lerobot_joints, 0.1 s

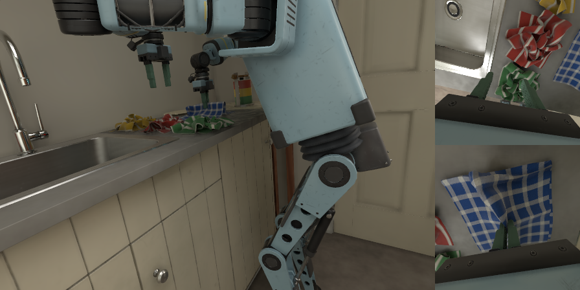R joints -54 145 63 109 98 -70 70, 453 -158 962, 0 0 -100, -1 -100 0, 4. L joints 115 44 -81 119 100 -100 75, 405 175 1083, 1 0 -100, -2 -100 0, 60. Torso joints 463. Base. Camera -163 771 1064, 51 -82 -26, -86 -50 -12
{"right_j1.pos": -53.8, "right_j2.pos": 145.5, "right_j3.pos": 63.0, "right_j4.pos": 108.7, "right_j5.pos": 98.4, "right_j6.pos": -69.7, "right_j7.pos": 70.1, "right_grip.pos": 4, "left_j1.pos": 115.5, "left_j2.pos": 43.8, "left_j3.pos": -80.8, "left_j4.pos": 118.6, "left_j5.pos": 100.0, "left_j6.pos": -99.6, "left_j7.pos": 74.8, "left_grip.pos": 55, "t1.pos": 463.1, "forward.pos": 0.0, "left.pos": 0.0, "turn_left.pos": 0.0}

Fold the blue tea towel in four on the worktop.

{"right_j1.pos": -51.3, "right_j2.pos": 144.6, "right_j3.pos": 65.1, "right_j4.pos": 109.9, "right_j5.pos": 100.8, "right_j6.pos": -72.6, "right_j7.pos": 70.2, "right_grip.pos": 6, "left_j1.pos": 115.6, "left_j2.pos": 43.7, "left_j3.pos": -80.7, "left_j4.pos": 118.6, "left_j5.pos": 100.1, "left_j6.pos": -99.7, "left_j7.pos": 74.9, "left_grip.pos": 55, "t1.pos": 462.2, "forward.pos": 0.1, "left.pos": 0.0, "turn_left.pos": 0.0}
